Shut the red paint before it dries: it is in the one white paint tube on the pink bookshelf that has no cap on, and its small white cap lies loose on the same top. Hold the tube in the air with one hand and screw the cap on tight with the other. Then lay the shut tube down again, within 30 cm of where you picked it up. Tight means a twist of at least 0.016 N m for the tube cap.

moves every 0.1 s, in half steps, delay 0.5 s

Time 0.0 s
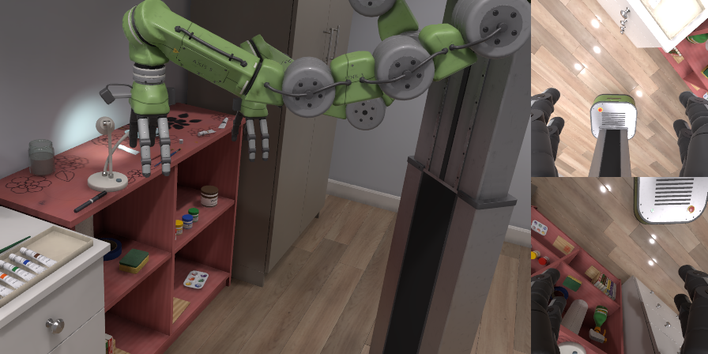C523 R501637616500600500536500407126t518426647i518574647m482574647r482426647e573598599 L452607515500600500464500593126t518574647i518426647m482426647r482574647e527565512

R502498499 L504498499
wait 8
R501496502500498500500 Lt500499500i500501500m500501500r500499500
R482486516501486497500t500506500i500494500m500494500r500506500 Lt500494500i500506500m500506500r500494500
R456474534504472492500t500512500i500489500m500489500r500511500e441458513 Lt500488500i500512500m500512500r500488500e499500498
R431460553507458489500t500511500i500489500m500489500r500511500e411438524 Lt500489500i500512500m500512500r500488500e499502498
R415452567509448489500t500509499i500489499m500489499r500510499e394432529 Lt500491500i500511500m500511500r500489500e497502499
R404444572511442490500t500506500i500489500m500489500r500511500e388428531 Lt500494500i500511500m500511500r500489500e497504499
R402442573513440489500t500505500i500489500m500489500r500511500 Lt500495500i500511500m500511500r500489500
R402440573516438490500t500505500i500488500m500488500r500512500 Lt500495500i500511500m500511500r500489500
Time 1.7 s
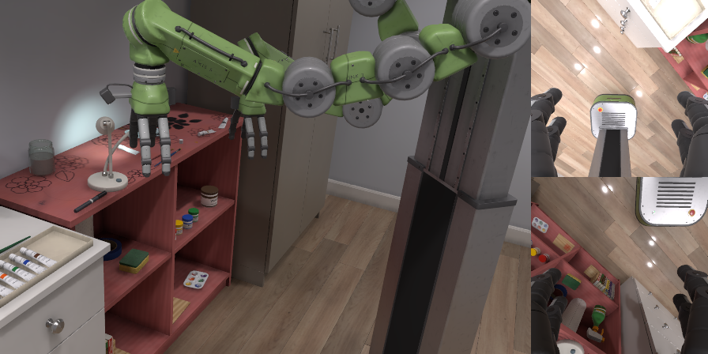C523 R498635618502600500543500410124t518430647i518570647m482570647r482430647e571597599 L452607515500600500464500593124t518570647i518430647m482430647r482570647e527565512

R402440573518438492500t500507500i500489500m500489500r500511500 Lt500493499i500511497m500511497r500489497
R403440570518438496500t500508500i500489500m500489500r500511500 Lt500492500i500511493m500511493r500489493
R401440569518438498500t500508500i500488500m500488500r500512500 Lt500491499i500512487m500512487r500488487
R401442569519438500500t500509500i500488500m500488500r500512500 Lt500491498i500512487m500512487r500488487
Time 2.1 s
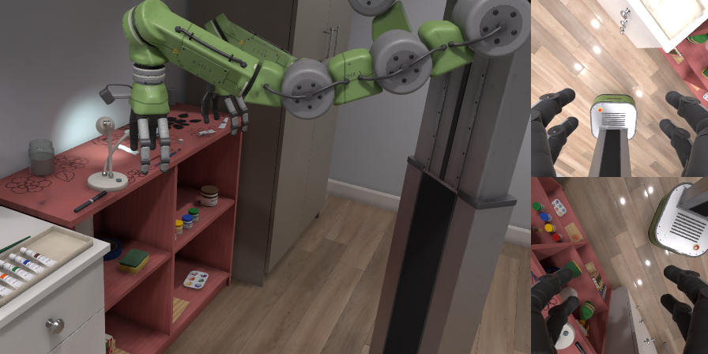C523 R480626632509599508573499431097t518442647i518555647m482555647r482444647e550583605 L452607515500600500464500593097t518558647i518445647m482445647r482555647e526566512

R400442567520438502500t500509500i500488500m500488500r500512500 Lt500491494i500511491m500511491r500489491
R402442567520438504500t500509500i500488500m500488500r500512500 Lt500491491i500510496m500510496r500490496
R404442566521438506500t500510500i500489500m500489500r500512500 Lt500489487i500503498m500503498r500497498
R404442566519436506500t500512500i500494500m500494500r500506500 Lt500489490i500504499m500504499r500496499
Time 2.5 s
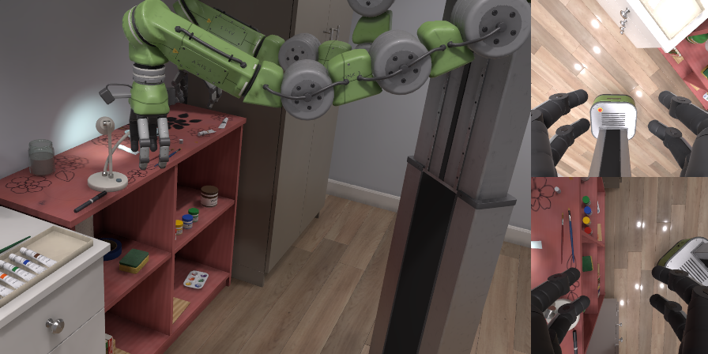C523 R460614648509597523595499469076t518450647i518542647m482542647r482458647e529571611 L452607515500600500464500593074t518549647i518460642m482460642r482540642e526566512

R406442565518436509500t500512500i500496500m500496500r500505500 Lt500492494
R406442565516438511500r500501500 Lt500494498
R408442565517438513500t500507498i500487496m500487496r500513496 Lt500501502i500503499m500503499r500497499
R408442565516438516500t500502500i500499500m500499500r500501500 Lt500498501i500513495m500513495r500487495
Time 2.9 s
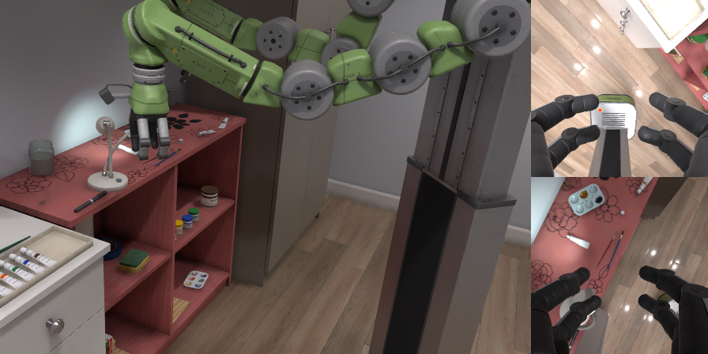C523 R436601664494592538599499517047t518463647i518526647m482526647r482474647e512561618 L452607515500600500464500593045t518535637i518474631m482474631r482526631e526566512

R410442566514438516500t500504499i500495499m500495499r500505499 Lt500497499i500500501m500500501r500500501
R419446561512442517500t500502501i500505502m500505502r500495502 Li500497501m500497501r500503501
R429452553510448516500i500504501m500504501r500496501
R444464542507460515500
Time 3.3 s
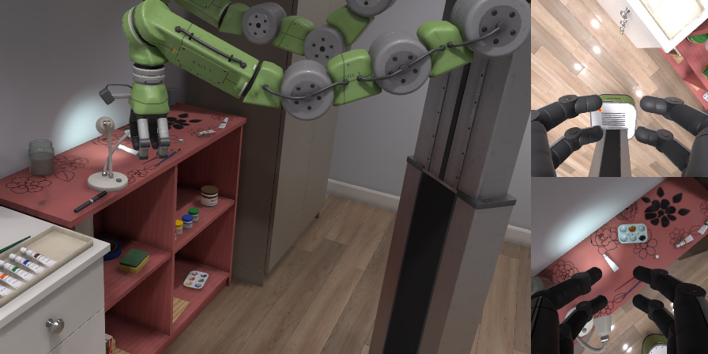C523 R418591676476588541585499553032t518474647i518523647m482523647r482478647e506555623 L452607515500600500464500593035t518527631i518475630m482475630r482525630e527566512

R460470530504470513500e483460537
R480482515503482508500e487482523
hold
hold
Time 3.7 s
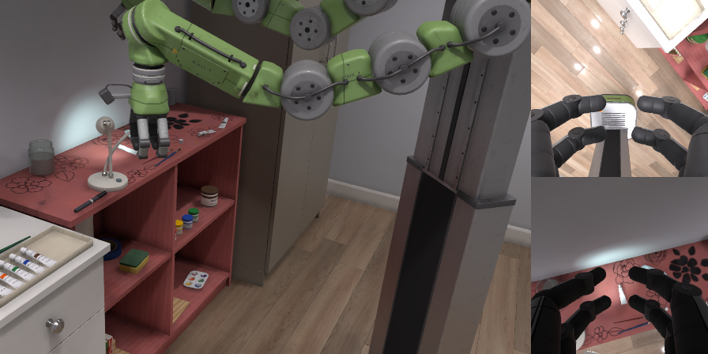C523 R400581689452581533556499583025t518478646i518519646m482519646r482481646e499545633 L452607515500600500464500593030t518524631i518478630m482478630r482522630e527566512

hold
hold
hold
R508496497 L508498499
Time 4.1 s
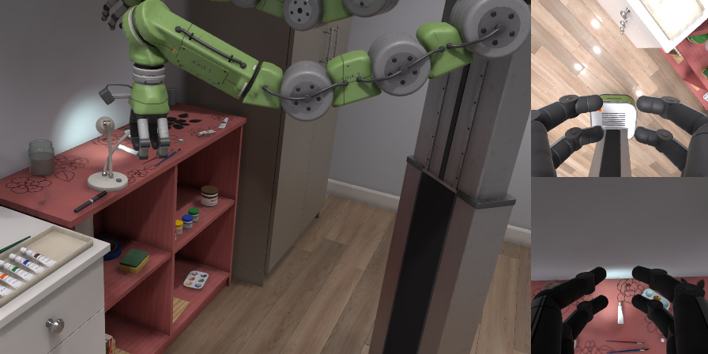C523 R392576695443578526540499592027t518478647i518522647m482522647r482478647e495537641 L452607515500600500464500593032t518524630i518476630m482476630r482524630e526567512

R509496497 L510496499
R509496495 L510496499
hold
hold
L506496498
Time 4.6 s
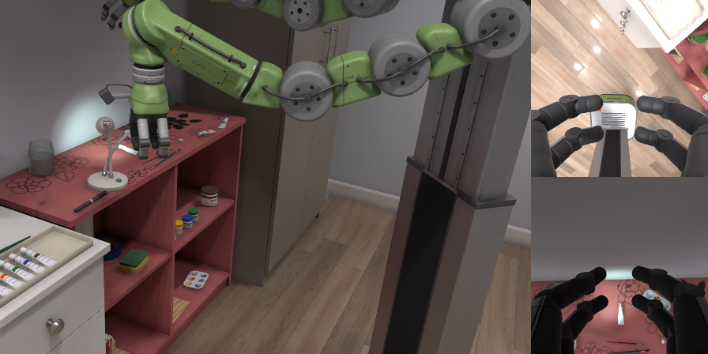C523 R392576695442577526540500592027t518478647i518522647m482522647r482478647e495537641 L452607515500600500464500593032t518524630i518476630m482476630r482524630e526567512

hold
R508500497 L506500498
R508504497e498508501 L506506498e498506501
R506514498e498514501 L506514498e498514501
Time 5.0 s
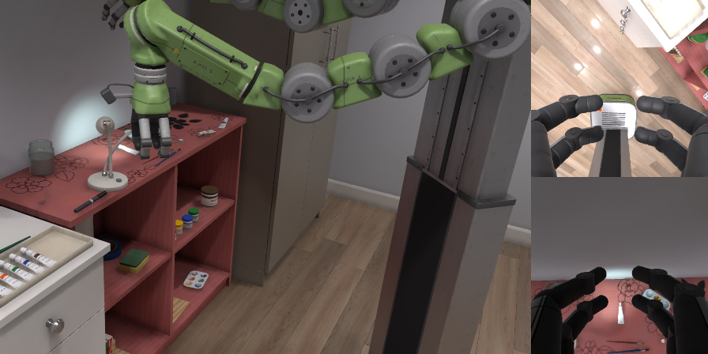C523 R392576695442577526540500592027t518478647i518522647m482522647r482478647e496538641 L453607515500600500464500593032t518524630i518476630m482476630r482524630e527567512

R506522498e496520501 L506522498e498522501
R505528496e498526501 L504528499e498526501
R505536496e498536501 L504536499e498534501
R505542496e498540501 L504542499e498540501
R506546498e498544501 L506548498e498544501
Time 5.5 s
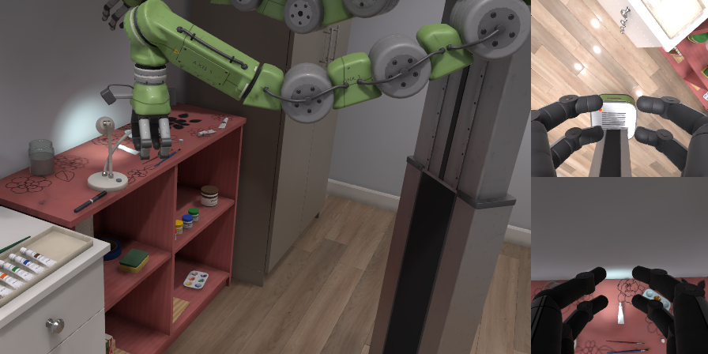C523 R392576695442577526540500592027t518478647i518522647m482522647r482478647e496539641 L453607515500600500464500593032t518524630i518476630m482476630r482524630e527568512

R506552498e498548501 L506554500e500546500
R506550498e498546501 L506550498e500544500
R506546498e498544501 L506546498e500542500
R504538499e496538501 L506538498e498540501
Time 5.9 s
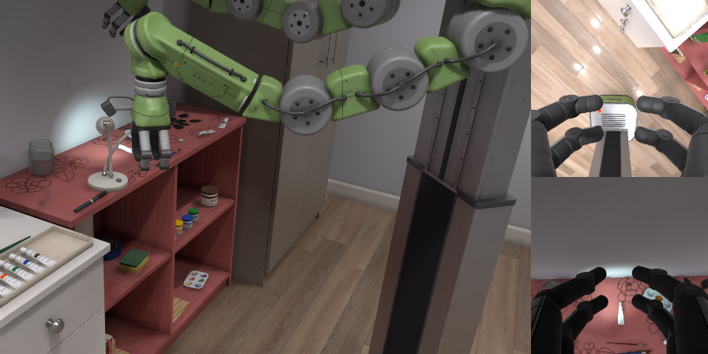C523 R392583695442577526540500592027t518478647i518522647m482522647r482478647e496546641 L453614515500600500464500593032t518524630i518476630m482476630r482524630e527574512

R506540498e496540501 L506542500e498542501
R505542496e498542501 L504544499e498542501
R505544496e498544501 L504544499e498542501
R503542497e498542501 L504542499e498542501
